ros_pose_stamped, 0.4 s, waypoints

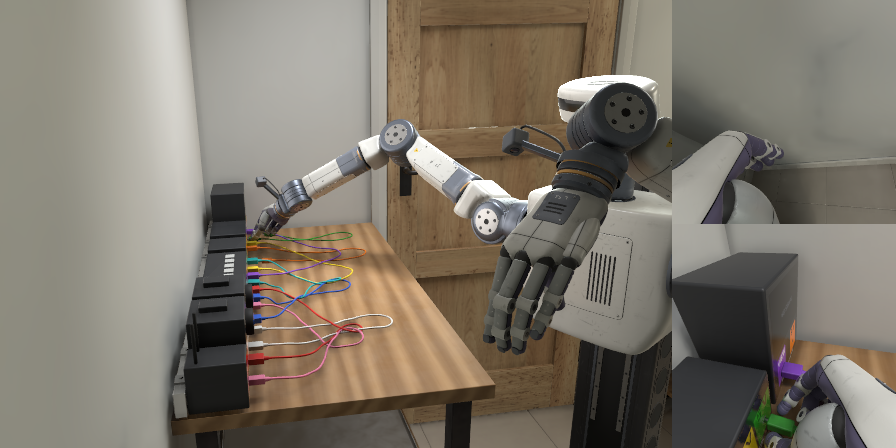R 289 -918 39, 50 -34 -80, -55 -83 1, 9, tips 15 29 124, 15 64 125, 7 43 73, -10 40 65, -22 39 58. L 602 170 277, 0 0 -100, -100 0 0, 96, tips 15 12 123, 21 -106 124, 4 -106 125, -13 -107 122, -28 -104 102. Base. Camera 1104 463 551, -61 -74 -29, -77 64 -2
right_pose: {position: {x: 0.2886, y: -0.9182, z: 0.0385}, orientation: {x: 0.908, y: -0.272, z: 0.305, w: 0.096}}
right_gripper: {position: 0.0093}
right_thumb: {thumb_x: 0.0154, thumb_y: 0.0294, thumb_z: 0.1237}
right_index: {index_x: 0.0151, index_y: 0.0643, index_z: 0.1254}
right_middle: {middle_x: 0.0066, middle_y: 0.0431, middle_z: 0.0727}
right_ring: {ring_x: -0.0096, ring_y: 0.0399, ring_z: 0.0649}
right_little: {little_x: -0.0217, little_y: 0.0389, little_z: 0.0583}
left_pose: {position: {x: 0.6016, y: 0.1700, z: 0.2774}, orientation: {x: 0.707, y: -0.707, z: 0.000, w: 0.000}}
left_gripper: {position: 0.0960}
left_thumb: {thumb_x: 0.0151, thumb_y: 0.0120, thumb_z: 0.1231}
left_index: {index_x: 0.0211, index_y: -0.1057, index_z: 0.1242}
left_middle: {middle_x: 0.0040, middle_y: -0.1062, middle_z: 0.1253}
left_ring: {ring_x: -0.0125, ring_y: -0.1069, ring_z: 0.1215}
left_little: {little_x: -0.0281, little_y: -0.1044, little_z: 0.1022}
base: {forward: 0.0000, left: 0.0000, turn_left: 0.000}

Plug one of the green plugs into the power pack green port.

right_pose: {position: {x: 0.2726, y: -0.9095, z: 0.0373}, orientation: {x: 0.891, y: -0.255, z: 0.360, w: 0.108}}
right_gripper: {position: 0.0091}
right_thumb: {thumb_x: 0.0154, thumb_y: 0.0294, thumb_z: 0.1247}
right_index: {index_x: 0.0150, index_y: 0.0638, index_z: 0.1254}
right_middle: {middle_x: 0.0066, middle_y: 0.0431, middle_z: 0.0747}
right_ring: {ring_x: -0.0097, ring_y: 0.0399, ring_z: 0.0652}
right_little: {little_x: -0.0206, little_y: 0.0386, little_z: 0.0597}
left_pose: {position: {x: 0.6016, y: 0.1701, z: 0.2773}, orientation: {x: 0.707, y: -0.707, z: 0.000, w: 0.000}}
